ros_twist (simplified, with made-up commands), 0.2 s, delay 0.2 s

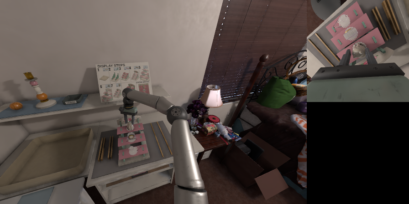R 628 131 228, -14 8 -99, 49 87 0, 44. Camera 19 125 745, 83 -24 -51, -28 -96 0

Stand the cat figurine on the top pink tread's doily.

twist: {linear: {x: 0.009, y: -0.003, z: 0.055}, angular: {x: 0.00, y: 0.00, z: 0.00}}
gripper: {position: 0.044}
